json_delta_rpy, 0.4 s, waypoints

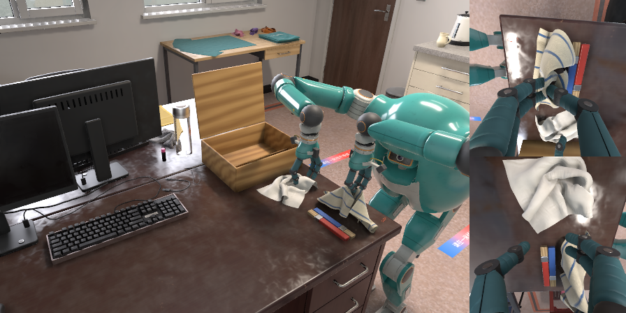R 475 -131 114, 0 0 -100, -100 -2 0, 56, tips 0 -37 146, 12 35 147, -12 36 147. L 393 21 124, 0 0 -100, 100 1 0, 0, tips 0 5 143, 12 -8 146, -12 -8 146. Base. Camera 1256 599 810, -48 -72 -51, -83 55 1

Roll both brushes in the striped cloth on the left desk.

{"right": {"position": {"x": 7.4, "y": 17.8, "z": -5.2}, "grip": 0.53, "thumb": {"thumb_x": 0.0, "thumb_y": -4.7, "thumb_z": 0.0}, "index": {"index_x": 0.0, "index_y": 5.1, "index_z": 0.0}, "middle": {"middle_x": 0.0, "middle_y": 5.1, "middle_z": 0.0}}, "left": {"position": {"x": -30.8, "y": 7.1, "z": 6.4}, "rotation": {"roll": 0.0, "pitch": 0.1, "yaw": 0.0}, "thumb": {"thumb_x": 0.0, "thumb_y": -11.0, "thumb_z": -5.4}, "index": {"index_x": 0.0, "index_y": 11.4, "index_z": -4.8}, "middle": {"middle_x": 0.0, "middle_y": 10.9, "middle_z": -5.0}}}
